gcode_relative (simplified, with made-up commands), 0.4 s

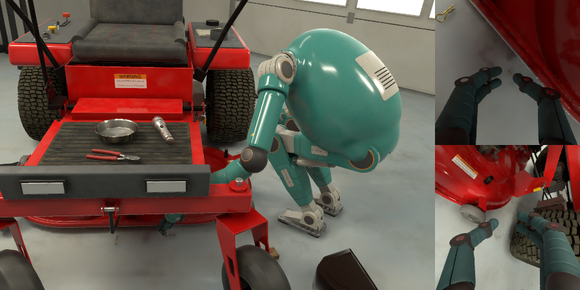R 400 -123 286, 75 36 -56, 64 -15 75, 30, tips 0 -24 145, 12 23 147, -12 22 146. L 390 556 52, 43 3 -90, 1 -100 -3, 18, tips 0 18 146, 12 -17 147, -12 -18 147. Base. Camera -508 1433 1086, 54 -71 -46, -78 -62 5

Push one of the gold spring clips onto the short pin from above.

T1 G91 G1 X0.0 Y0.0 Z0.0 A0.0 B0.0 C0.0 S29.5
T2 G91 G1 X3.8 Y4.3 Z-2.5 A0.0 B-0.6 C-0.4 S18.4
